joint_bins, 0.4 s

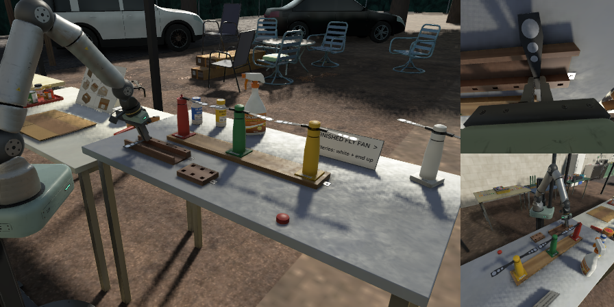R joints -66 25 -14 118 11 19 -8, 348 410 41, 23 24 -94, -78 62 -3, 11. Torso joints 501. Base. Camera 684 -920 566, 1 91 -41, 100 -1 0

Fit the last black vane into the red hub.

121 117 120 123 121 144 136 15 128 128 128 128
